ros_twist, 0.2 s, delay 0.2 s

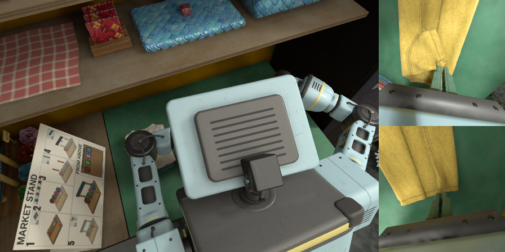R 535 -345 64, 20 4 -98, 95 22 20, 5. L 386 -65 63, 19 5 -98, -96 -22 -19, 5. Base. Camera 28 174 980, 50 -15 -86, -35 -94 -4

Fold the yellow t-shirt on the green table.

right_twist: {linear: {x: 0.016, y: 0.001, z: -0.060}, angular: {x: -0.07, y: 0.30, z: 0.00}}
right_gripper: {position: 0.007}
left_twist: {linear: {x: 0.022, y: 0.001, z: -0.059}, angular: {x: -0.07, y: 0.29, z: 0.00}}
left_gripper: {position: 0.007}
cmd_vel: {linear: {x: 0.000, y: 0.000}, angular: {z: 0.00}}
